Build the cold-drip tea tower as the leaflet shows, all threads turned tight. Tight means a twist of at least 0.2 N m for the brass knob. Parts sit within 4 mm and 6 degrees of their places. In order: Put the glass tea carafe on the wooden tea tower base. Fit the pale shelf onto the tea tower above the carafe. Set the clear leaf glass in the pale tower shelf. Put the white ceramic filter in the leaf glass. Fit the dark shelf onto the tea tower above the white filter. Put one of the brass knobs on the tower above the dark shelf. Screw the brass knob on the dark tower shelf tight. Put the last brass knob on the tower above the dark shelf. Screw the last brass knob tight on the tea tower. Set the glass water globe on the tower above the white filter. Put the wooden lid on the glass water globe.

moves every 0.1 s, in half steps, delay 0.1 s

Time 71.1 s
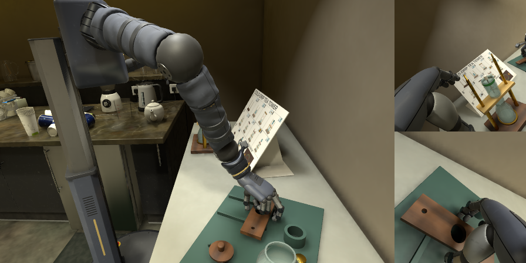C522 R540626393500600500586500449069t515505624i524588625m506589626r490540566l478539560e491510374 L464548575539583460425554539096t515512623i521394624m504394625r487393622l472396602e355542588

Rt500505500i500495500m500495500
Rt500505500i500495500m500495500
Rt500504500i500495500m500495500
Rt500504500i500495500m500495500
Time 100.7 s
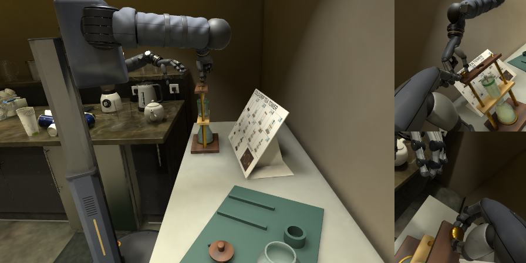C522 R503550552499600500522501598017t513529624i523563625m506561624r490540558l479540552e515500450 L465548575539583460425554539096t515512623i521394624m504394625r487393622l472396602e355542588

R497502502500592497500
R497502502499592498500t505520494m500493497r500501499l500501499
R497502502499592498500
R497502502499592498500e469492578
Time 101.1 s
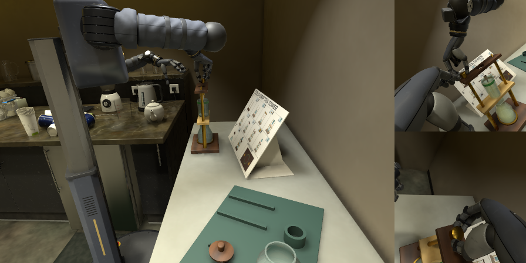C522 R503550552499600500578500562017t513529624i524563625m506561624r490541557l478541551e512502458 L465548574539583460425554539096t515512623i521394624m504394625r487393622l472396602e355542588

R495502504497592500500r499502499
R495502504497592500500e458494579
R497502502497592500500e455482576
R498502504497580500500t504512496i499494498m500495498e458478566
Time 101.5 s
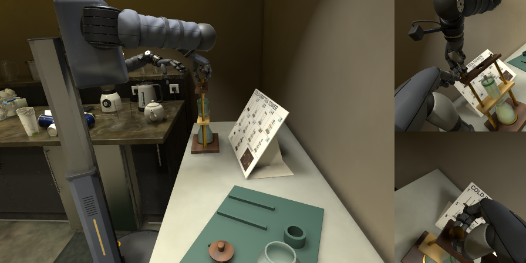C522 R502550552499600501600501499017t514530624i524563625m506561624r490543556l478541551e505501474 L464548574539583460425554539096t515512623i521394624m504394625r487393622l472396602e355542588

R498500504499546498500t501503500i500498500m500499500r500499500
R500498503t500499500i500501500m500501500
Rt500497500i500502500m500502500
R501500502498500501500t501496500i500503500m500503500
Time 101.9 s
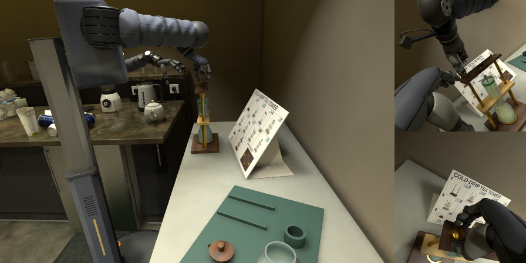C522 R502550552500600501596500471021t513528624i524565625m506563625r490542556l478541551e499499482 L464548575539583460425554539096t515512623i521394624m504394625r487393622l472396602e355542588

Rt501497500i500503500m500503500
Rt501498500i500501500
R500502500500486500500t500499500
R502502499500442500500
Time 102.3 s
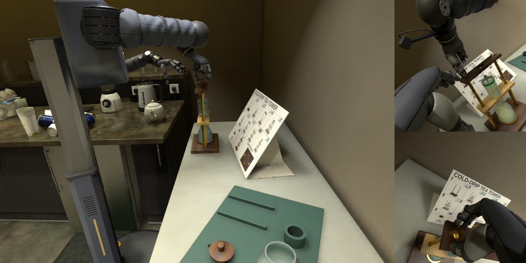C522 R502549553500600500596500472027t514525624i524568625m506566625r490542556l478541551e499499482 L464548575539583460425554539096t515512623i521394624m504394625r487393622l472396602e355542588

R502502499500402500500m500500499e550480428
R500502497500386500500
R499502496500384500500i500501500m500502500r500500502l500499501e548484406
R500502497500382500500t501499500i500502500m500503501r500499503l500499503
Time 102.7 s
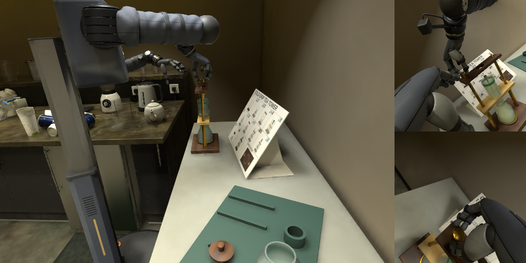C522 R502550553500600500591500541027t514524624i524567625m506567624r490542556l478541551e508496469 L464548575539583460425554539096t515512623i521394624m504394625r487393622l472396602e355542588

R500502500501386502500r500499507l501497504e530494418
R501502502501402502500r500499506l501499505e520482438
R501500502501414502500
R501500502501420502500r500500502l500500503
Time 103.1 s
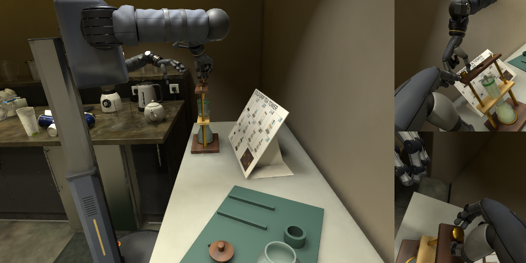C522 R502550552500600499535501594030t514524624i524569625m506569625r490540563l479539556e514493453 L464549575539583460425554539096t515512623i521394624m504394625r487393622l472396602e355543588

R501502502501424502500r500500502
R502504499501424502500r500500502l500500502
R502502499500424500500
R500502500500420500500
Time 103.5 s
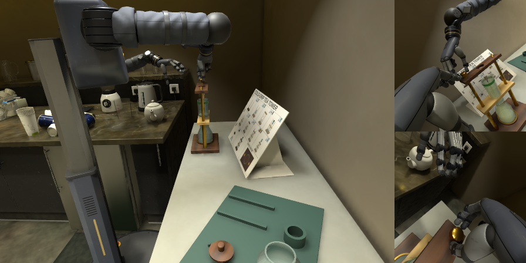C522 R502549552500600499478501598030t514524624i524569625m506569625r490540565l478539559e515496450 L464548575539583460425554539096t515512623i521394624m504394625r487393622l472396602e355543588

R498502501500416500500e480540549
R498504501502410499500t501507500i500496500m500495500
R498504501500400500500t501509500
R498502501500410500500t500504500i500496500m500495500
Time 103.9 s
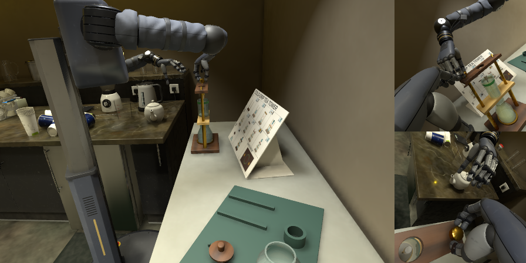C522 R502550552500600500424500565025t515527624i524567625m506567625r490540566l478539559e511504460 L465548575539583460425554539096t515512623i521394624m504394625r487393622l472396602e355542588

R498500501501448502500t500498500i500496500m500495500
Ri500496500
R500502500500498497500t499501500i500498501m501500500
R500502497500514497500t500510498i499499499m500498498e512492486
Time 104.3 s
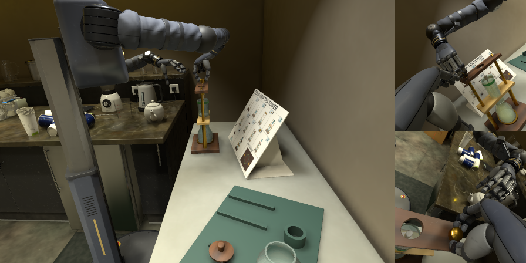C522 R502549553499600500407499536022t516525625i524563625m506561625r490540566l478539559e505503472 L464548575539583460425554539096t515512623i521394624m504394625r487393622l472396602e355542588

R500504497499550498500t501518495i499496498m500494497r500500497l501500497
R499504498499578498500t502523493i498492497m499491496e538498419
R497502500500590500500i499491497r500500497
R497502500503590500500m500491497r500500497l501501498
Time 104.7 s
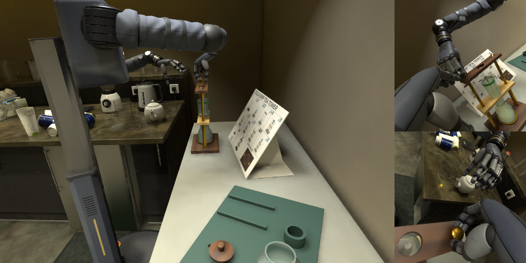C522 R502550553501600499429501570018t514529624i523563625m506561624r490540563l479539557e510503463 L465548575539583460425554539096t515512623i521394624m504394625r487393622l472396602e355542588

R496502501503584500500l501501498e521468446
R497502502500580500500r500500497l500501498
R498502501500578500500t505521494m499491496r500500497l500500498e508470481
R500502503500576500500e501510492
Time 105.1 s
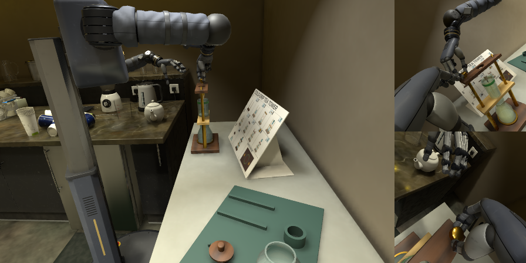C522 R502550552500600500491500600018t513529624i524562624m506561625r490540560l479540554e515496450 L465548575539583460425554539096t515512623i521394624m504394625r487393622l472396602e355542588

R500500503500580500500r500501497l500501498e497524505
R500500503500586500500
R500502503500590500500
R497502502499592498500r500501499l500501499
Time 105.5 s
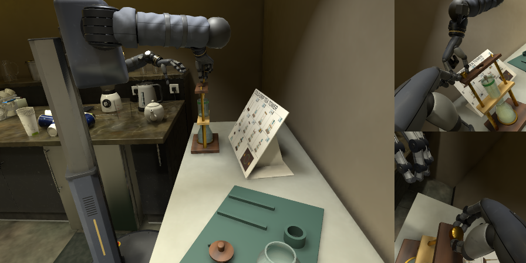C522 R503550552499600500543501590018t514529624i524562625m506561624r490541557l478541552e514499451 L465548574539583460425554539096t515512623i521394624m504394625r487393622l472396602e355542588

R497502502499592498500
R497502502499592498500
R497502502499592498500r499501499e465504578
R495502504499592498500
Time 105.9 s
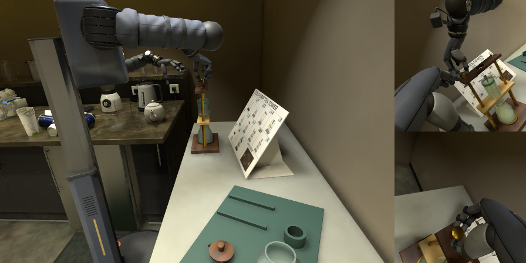C522 R503550552499600501591501542017t514529624i524562625m506561624r490542556l478542551e510501463 L465548574539583460425554539096t515512623i521394624m504394625r487393622l472396602e355542588

R495504504499592498500e455494581
R498504504497592500500t504519494e452484578
R498502504497568500500t502509498i499496499m500495499e463482557
R499500506497530500500t500499500i500499500m500499500
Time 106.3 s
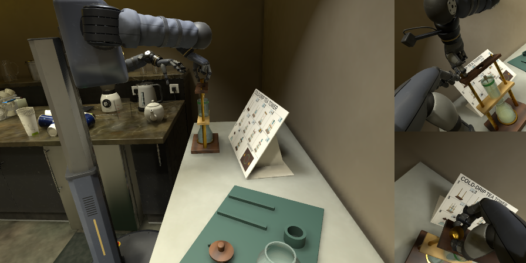C522 R502550552500600501597501478018t514530624i524563625m506561625r489543556l478542551e501500479 L464548574539583460425554539096t515512623i521394624m504394625r487393622l472396602e355542588

Rt500498500i500501500m500501500
R501500502t501497500i500502500m500502499
R498500501500500500500t501497500i500504500m500503500
Rt501496500i500505500m500506500r500499502l500499502
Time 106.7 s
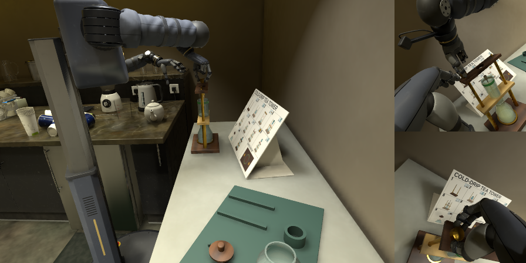C522 R502550552500600501596501471023t514526624i524565625m505564625r489543556l478542551e499499482 L465548575539583460425554539096t515512623i521394624m504394625r487393622l472396602e355542588

Rt501498500i500503500m501506500r500499504
Ri500502500r501497505l501498505
R502502499500470500500m501501500r500499506l501499503
R503502498500424500500
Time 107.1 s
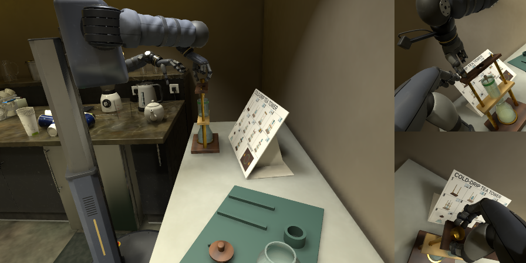C522 R502550553500600500596500473031t515524624i524569625m506570625r490540561l478540555e499499482 L464548575539583460425554539096t515512623i521394624m504394625r487393622l472396602e355542588

R503502498500394500500r500501503l501499503e554478420
R502502496500384500500r500500502
R500502497500382500500r500500502e545486406
R499502498500384500500l500500502
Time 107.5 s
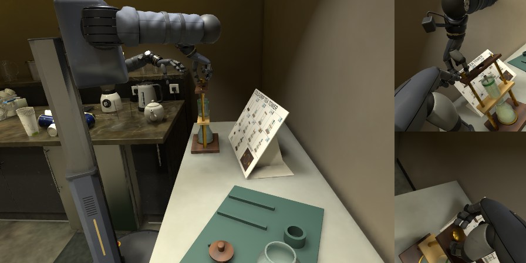C522 R502550553500600499581501558031t515524624i524569625m507570625r490540565l479539558e511495463 L464548574539583460425554539096t515512623i521394624m504394625r487393622l472396602e355542588

R500500500501392502500r500500501e526492423
R500500500501406502500e516482449
R501500502503418500500
R501502502503422500500
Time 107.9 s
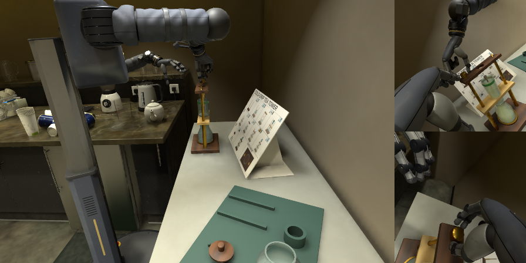C522 R502550552500600499529501596031t515524624i524569625m507570625r490540566l479539560e515493452 L464548575539583460425554539096t515512623i521394624m504394625r487393622l472396602e355542588

R502504499501424502500
R502502499500424500500
R501502502500422500500
R500502503500420500500e484546538
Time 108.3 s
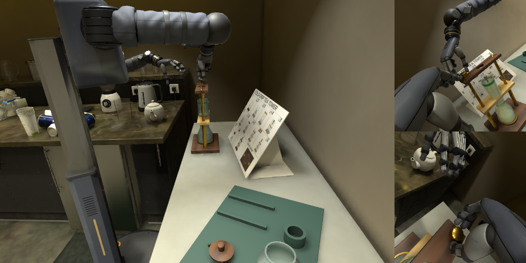C522 R502550552500600499473501596031t515524624i524569625m507570625r490540566l479539560e515496451 L464548575539583460425554539096t515512623i521394624m504394625r487393622l472396602e355542588

R498502501500416500500t500503500i500499500m500498500
R499504498500406500500t500505500i500496500m500496500
R499504498500396500500t500505500m500496500
R498502501501422502500t500505500i500496500m500496500
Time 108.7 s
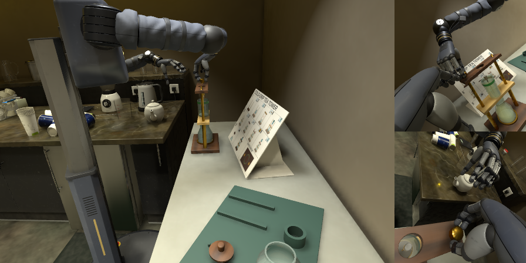C522 R503550552500600499419500559025t515527624i524567625m507567625r490540566l479539560e510504462 L465548575539583460425554539096t515512623i521394624m504394625r487393622l472396602e355542588

R498500501500466500500t500499500i500496500m500496500
Rt499500499i500496500m500496500
Rt499504499i499500500m499500500
R500502500500528497500t500513497i499498499m499498499r500500498l500500499
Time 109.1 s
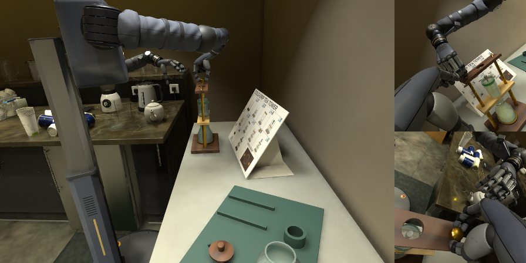C522 R502550553499600500407499537022t515526625i524563625m507563625r490540566l479539560e505503472 L464548575539583460425554539096t515512623i521394624m504394625r487393622l472396602e355542588

R498504501500564497500t502520495i499494498m499494497r500500497l500500497
R497504500500584500500t502523493i499491497m500491496l501500497e537502415
R497502500501590502500t503522493i498491497r500500497
R496502501501588502500i498491497r500500497l501501497
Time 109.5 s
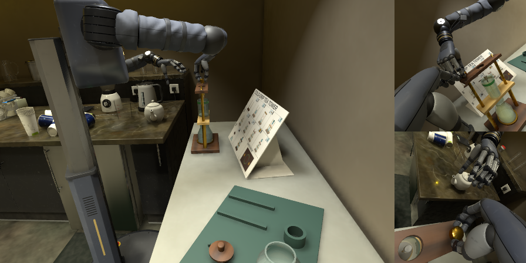C522 R503550553500600499435501576018t513529624i524563625m506562624r490540563l479539557e510504461 L465548574539583460425554539096t515512623i521394624m504394625r487393622l472396602e355542588

R496502501500582500500t505521493
R497502502500580500500t506521493r500500497l500500498
R498502504502578499500i498491497l500500498e505492483
R501502504502580499500r500501497l500500498e498510501
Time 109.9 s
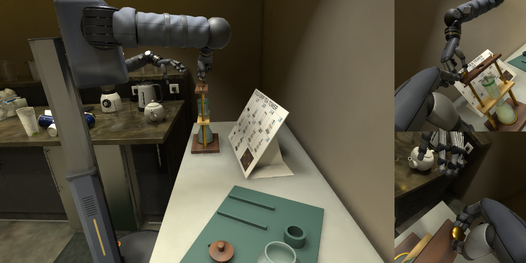C522 R502550552499600499491500600018t513529624i524563625m506562624r490540560l479540554e515499450 L465548575539583460425554539096t515512623i521394624m504394625r487393622l472396602e355542588

R501502504500584500500
R498502504499588498500t506521493r500501498l500501498
R498502504499592498500
R498502504499592498500
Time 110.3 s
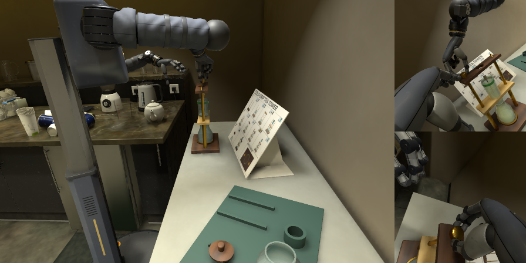C522 R503550552499600500551501586018t514530624i524563625m506562624r490541557l479540552e514501452 L465548574539583460425554539096t515512623i521394624m504394625r487393622l472396602e355542588

R497502502499592498500r499501499l500501499
R497502502499592498500
R497502502499592498500e462506578
R497504502499590498500e461488577
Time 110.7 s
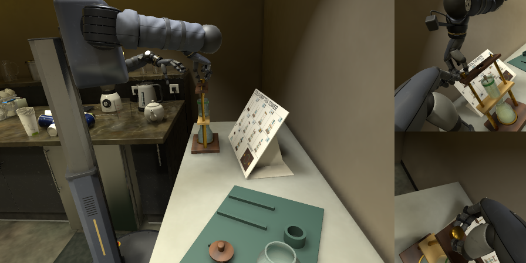C522 R502550552499600501594501534018t514530624i524563625m506562624r490542556l478542551e509503465 L465548574539583460425554539096t515512623i521394624m504394625r487393622l472396602e355542588

R498504504497590500500e457476577
R498502504497584500500t504515496i499493498m500494498r500501500e456476570
R500502503497550500500t501504499i500498499m500498499r500501500
R501500504t500499500i500501500m500501500r500499500
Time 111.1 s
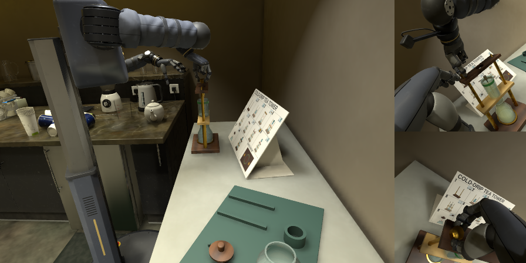C522 R502550552500600501596500474018t514530624i524564625m506563624r490542556l478542551e500500480 L464548575539583460425554539096t515512623i521394624m504394625r487393622l472396602e355542588

R501500502500504500500t500497500i500502500m500502500r500499500
R501500502t501497500i500503500m500503500
Rt501497500i500503500m500503500
Ri500501500
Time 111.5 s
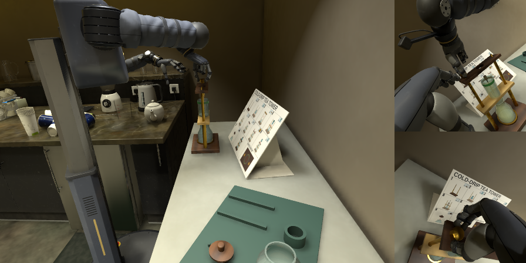C522 R502550553500600501595500470025t514527624i524567625m506566625r490542556l478542550e499500482 L464548575539583460425554539096t515512623i521394624m504394625r487393622l472396602e355542588

R500502500498488501500t500498500i500501500r500500501l500499501
R502502499500446500500t501498500i500501500m500501500r500498503l500499503e530480464
R503502498500404500500
R501500494500386500500m500501500r500498503
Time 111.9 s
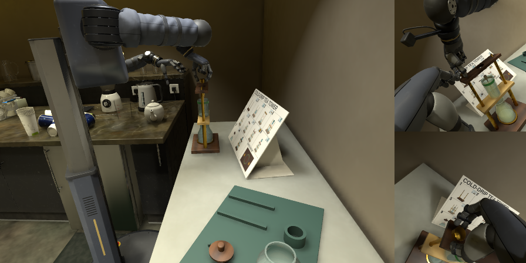C522 R502550553500600500600500497029t514524624i524568625m506568625r490540558l478541552e502498479 L464548575539583460425554539096t515512623i521394624m504394625r487393622l472396602e355542588

R501500494500384500500i500501500r500500505l501499504e548484409
R500502497500382500500r500500504l501500503
R500502500501386502500m500501500l500500503e532492414
R498502501501398502500r500500502l500500502e520484438
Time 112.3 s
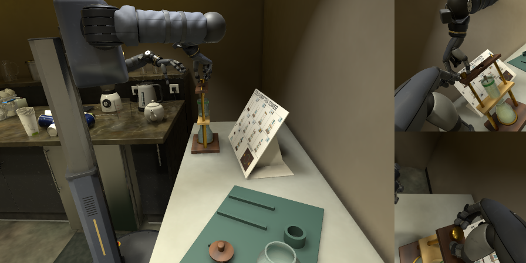C522 R502550552500600499567501575030t515524624i524569625m506569625r490540563l478540556e512495460 L465548574539583460425554539096t515512623i521394624m504394625r487393622l472396602e355542588

R501500502503412500500r500500502
R503500500503420500500l500500501
R503502500501424502500r500501501l500500501
R503502500501426502500r500501501
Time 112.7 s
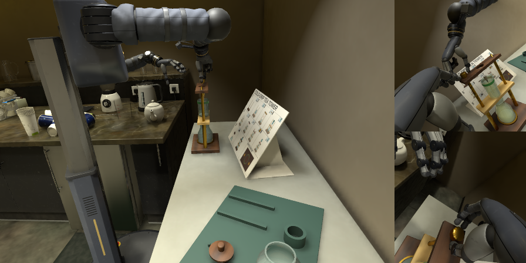C522 R502550552500600499507501600031t515524624i524569625m506570625r490539565l478540558e515493450 L464548575539583460425554539096t515512623i521394624m504394625r487393622l472396602e355542587

R501502502500426500500
R500502500500422500500
R498502501500418500500l501499501e482546545
R500504500502412499500t500505500i500496500m500495500
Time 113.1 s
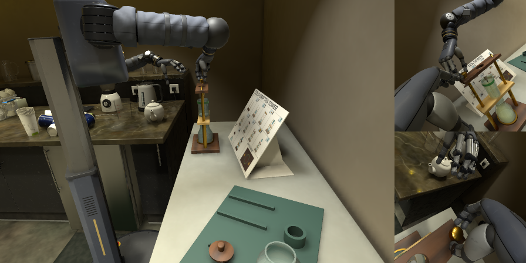C522 R503550553500600499453501588031t515524624i524569625m506570625r490540566l478540559e514499453 L464548575539583460425554539096t515512623i521394624m504394625r487393622l472396602e355542587

R500504500500402500500t500502500i500498500m500499500
R500500500500402500500t501507499i499498500m500498500r500500499l500500499
R496502501500438500500t500503500i500497500m500496500r500500501l501500500
Rr500500501l500500501
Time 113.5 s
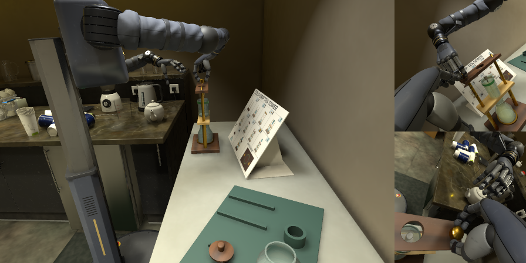C522 R502550553499600500408500539024t515528624i524567625m506567625r490540566l479539559e506504470 L465548575539583460425554539096t515512623i521394624m504394625r487393622l472396602e355542588

Rt499498500i500497500m500496500l500500501
R502502496502508499500i500497500m500496500e509492488
R502504499500542497500i500496500e527494453
R500504500499574498500t501509499i499498500m500498499r500500498l500500499
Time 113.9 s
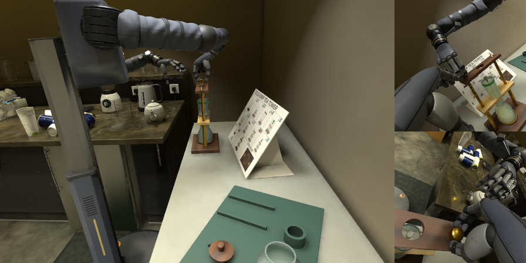C522 R502550553500600500409500541023t515525624i524564625m506562625r490540567l479539560e505503472 L464548575539583460425554539096t515512623i521394624m504394625r487393622l472396602e355542588

R499504498500590500500t501518496i498495498m500495497r500500497l501500497
R500502497501592502500t503523493i498493497m500493496r500500497e531482422
R499502498503586500500t503520494i499492497r500500497l501500497
R496502501502582499500t504519494i499489497m500490496r500500497l501500497
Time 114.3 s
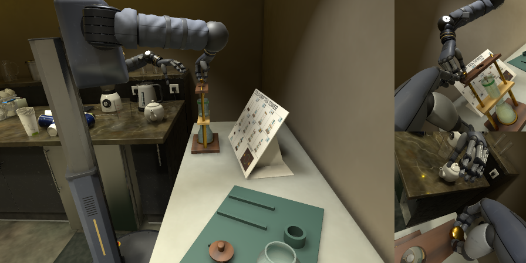C522 R503550552500600499452501588018t514530624i523564625m506562624r490540564l479539557e513501456 L465548574539583460425554539096t515512623i521394624m504394625r487393622l472396602e355542588

R497500502500580500500r500500497
R498500504501576502500t504519494r500500497l500500498e503498488
R500500503503578500500r500500497l500500498e496540501
R501500502502586499500
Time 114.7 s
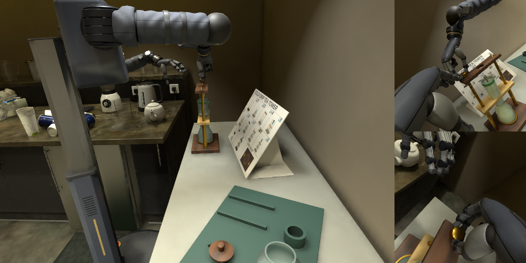C522 R503550553499600499508501600017t513529624i524562625m506560624r490540560l479539554e515496450 L464548575539583460425554539096t515512623i521394624m504394625r487393622l472396602e355542588

R498500501500592500500t505521494i498491497r500501498l500501498
R498502501499592498500
R496502501500592497500
R496502501500592497500m499492497r500501499l500501499
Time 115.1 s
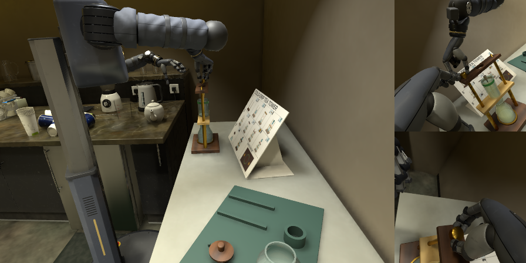C522 R503550552499600499568501573017t514529624i523562625m507561624r490541558l479540552e513501456 L464548575539583460425554539096t515512623i521394624m504394625r487393622l472396602e355542588

R497502502500592500500e470492575
R497502502500592500500
R497502502499592498500r499501499l500501499e457502577
R497504502499592498500e454490574
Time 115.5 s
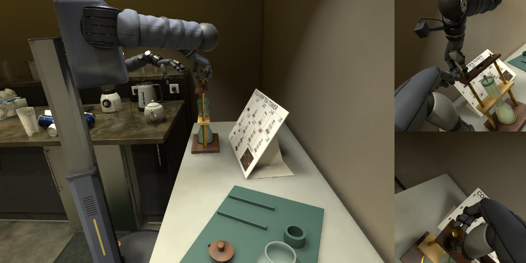C522 R502550552499600501599501513017t514529624i523563625m506561625r490541557l478541551e506502471 L464548574539583460425554539096t515512623i521394624m504394625r487393622l472396602e355542588

R498502504499574498500t502511497i499494498m500495498e462478558
R500500503499538498500t500501500i500499500m500499500r501499501l500499501
R500500503500512500500t500498500i500501500m500501500
Rt501497500i500502500m500502500
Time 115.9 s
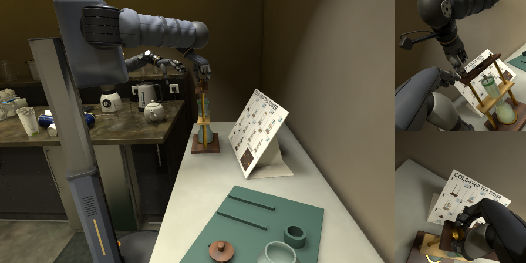C522 R502550552500600500596500471020t513528624i524564625m506562625r490541557l478541551e499499482 L464548575539583460425554539096t515512623i521394624m504394625r487393622l472396602e355542588

Rt501497500i500504500m500503500
Rt501496500i500505500m500506500r500500502l501500501
Rm500506500r500498503l501499504
Rt501499500r499499505l500499503
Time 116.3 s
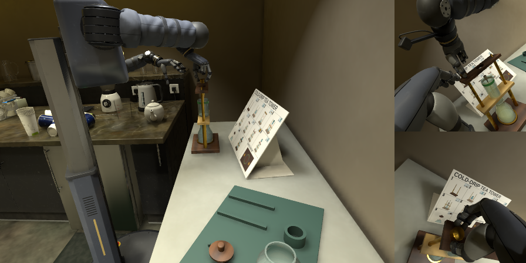C522 R502550553500600500596500471028t514524624i524568625m506567625r491541558l478541552e499499482 L464548575539583460425554539096t515512623i521394624m504394625r487393622l472396602e355542588

R502502499500478500500t501500500l501498503
R503502500500432500500l501498503e537482450
R503500498500396500500r500500502
R502500496500382500500r500500502l500500502e555480406
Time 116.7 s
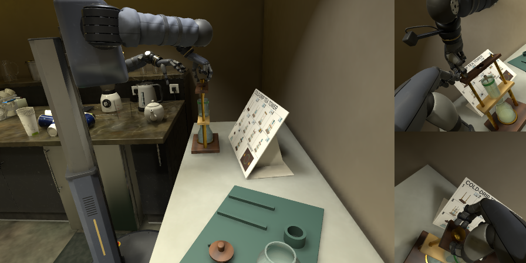C522 R502550553500600500600500504031t515524624i524570625m506570625r490540563l479538557e502498478 L464548575539583460425554539096t515512623i521394624m504394625r487393622l472396602e355542588

R499502496501380502500r500500502
R499502498501380502500r500500502e538490409
R500500500500388500500l500501501e528484422
R501500502502404499500e518476445
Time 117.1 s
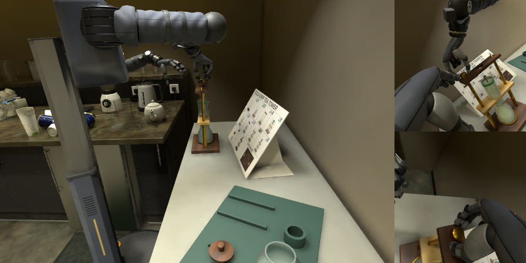C522 R502550552500600499552501585031t515524624i524570625m506570625r490540566l479539559e514494455 L465548574539583460425554539096t515512623i521394624m504394625r487393622l472396602e355542588

R501500502503416500500
R500500500501420502500l500500501
R500500500501424502500
R503502500501426502500
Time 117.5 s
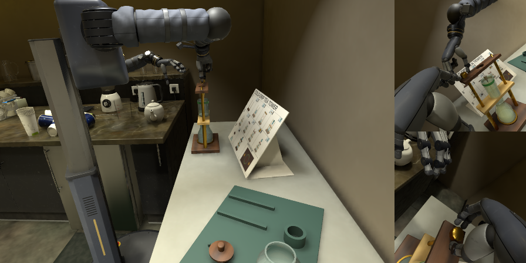C522 R502550553500600499501501600031t515524624i524570625m506570625r490540566l479539559e515493450 L464548575539583460425554539096t515512623i521394624m504394625r487393622l472396602e355543588

R503502500500424500500
R500502500500418500500e484548535
R498502501500414500500
R498504501500406500500t500505500i500495500m501495500
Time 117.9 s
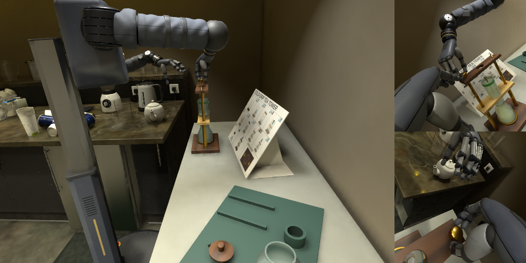C522 R503550552500600499446500584031t515524624i524570625m506570625r490540566l478539560e513501454 L465548575539583460425554539096t515512623i521394624m504394625r487393622l472396602e355543588

R498504501500394500500
R497502500500410500500t500505500i500495500m500495500
R497500500500452500500t500504500i500494500m500495500
Rt500503499i500498499m500499499
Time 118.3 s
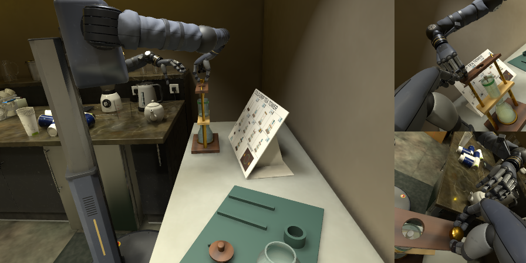C522 R502550553499600500406499534023t515527625i524564626m506565625r490540566l478539560e505503472 L464548575539583460425554539096t515512623i521394624m504394625r487393622l472396602e355542588

Rt500512497i499496498m500496498r500501498l500500498
R502502499500518497500t501520494i499493497m499493497r500500497l501500497e514492479
R498502501500554497500t502521493i499491497m499492496r500500497
R497502500500582500500t503521493i499490497m500491496r500500497l501501497
